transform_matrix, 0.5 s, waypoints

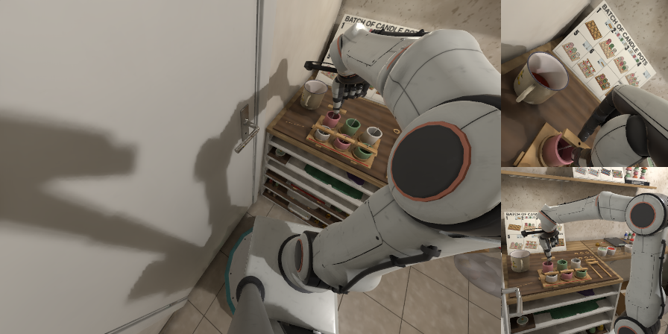R 626 -63 122, -6 -20 -98, 92 -40 3, 2, tips 22 49 176, 23 82 178, 9 63 92, -14 59 82, -31 59 74. Camera 7 171 578, 50 11 -86, 21 -98 0
matrix: 0.394 0.917 -0.058 0.626 0.895 -0.397 -0.204 -0.063 -0.210 0.029 -0.977 0.122; gripper: 0.002; thumb: 0.022 0.049 0.176; index: 0.023 0.082 0.178; middle: 0.009 0.063 0.092; ring: -0.014 0.059 0.082; little: -0.031 0.059 0.074

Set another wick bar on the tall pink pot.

matrix: 0.394 0.917 -0.057 0.626 0.895 -0.397 -0.205 -0.063 -0.210 0.030 -0.977 0.112; gripper: 0.000; thumb: 0.022 0.055 0.175; index: 0.023 0.077 0.177; ring: -0.015 0.060 0.082; little: -0.030 0.058 0.075
